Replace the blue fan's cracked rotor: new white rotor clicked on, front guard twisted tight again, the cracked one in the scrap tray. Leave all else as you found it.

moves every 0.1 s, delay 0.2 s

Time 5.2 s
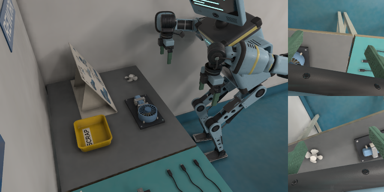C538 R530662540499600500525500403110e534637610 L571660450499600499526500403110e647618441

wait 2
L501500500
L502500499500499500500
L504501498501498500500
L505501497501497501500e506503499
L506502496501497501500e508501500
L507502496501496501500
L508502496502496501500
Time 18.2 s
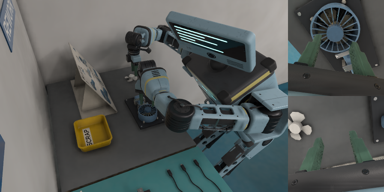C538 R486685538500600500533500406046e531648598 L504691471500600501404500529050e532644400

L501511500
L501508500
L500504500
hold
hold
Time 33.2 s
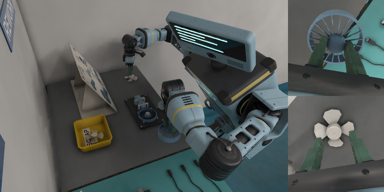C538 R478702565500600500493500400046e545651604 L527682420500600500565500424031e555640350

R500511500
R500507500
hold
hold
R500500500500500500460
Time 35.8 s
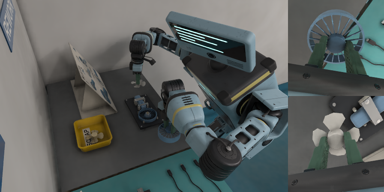C538 R492687515500600500492500400028e516648587 L527682420500600500565500424031e555640350

R514502448500500499500
R513501449
R513503452
R511506457
R509512467e488500467
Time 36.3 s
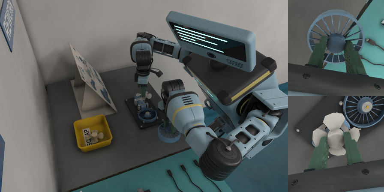C538 R500688487500600500492500400028e498646562 L527682420500600499565500424031e555640350

R506517477e493503477
R503517488
R500517496
R500511500
hold
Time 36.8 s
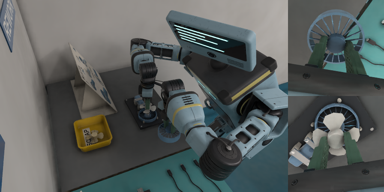C538 R504694471500600500492500400028e492648547 L527682420500600500565500424031e555639350

hold
hold
R499505500
R499511500
R499512500
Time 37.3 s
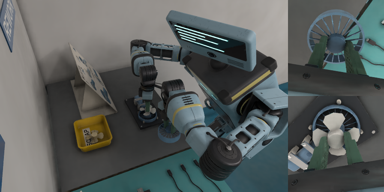C538 R504698471500600500493500400028e492650547 L527682420500600500565500424031e555639350

R499511500
R500508500
R500505500
R500503500
hold
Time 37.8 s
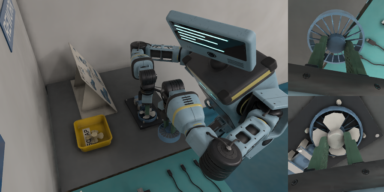C538 R504703471500600500493500400028e492653547 L527682420500600500565500424031e555639350

hold
R500504501
R500507501
R500509501501500500500
R500511501
R500511500
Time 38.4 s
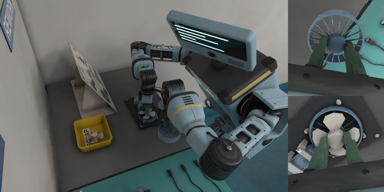C538 R504703471500600499493499400028e492653547 L527682420500600500565500424031e555639350

hold
R500508501
R500505501
R500501501
R500498500
hold
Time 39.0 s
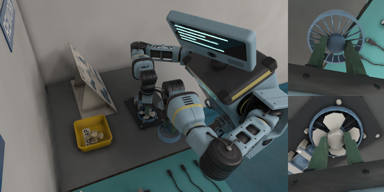C538 R504703471500600499493499400028e492653547 L527682420500600500565500424031e555639350

R500498500
hold
hold
R500498500501500500518
hold
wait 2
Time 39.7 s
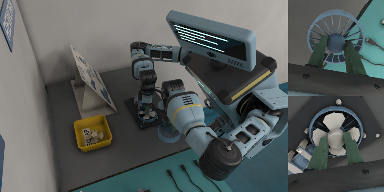C538 R504703471500600500492500400035e492653547 L527682420500600500565500424031e555639350

hold
hold
R500491500
R500480501 L499500502
R500469504 L496500510500496500500
R498465510 L492501519500491500500
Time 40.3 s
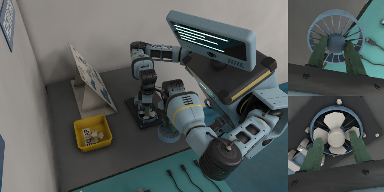C538 R504701471500600500492500400046e492652547 L527682420500600500565500424031e555639350

R493471525e509483526 L486501530500488500500
R490482540e515492541 L482501539500486500500
R488491549e521499549 L480501546500485500500
R488496550 L479501548500483500500
R487497549 L477500549500482501500
